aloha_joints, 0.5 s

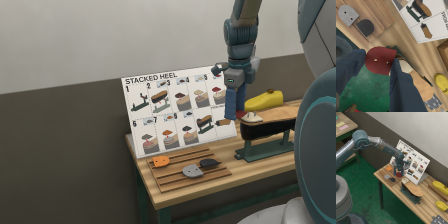R joints 42 47 89 -8 37 129, 495 -451 996, 4 -14 -99, 25 -96 15, 55. Torso joints 314. Camera 25 214 1345, 71 -57 -41, -63 -77 -4
[0.739, 0.824, 1.552, -0.138, 0.642, 2.253, 0.61, 0.314]

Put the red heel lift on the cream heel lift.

[0.814, 0.840, 1.500, -0.205, 0.747, 2.793, 0.55, 0.314]
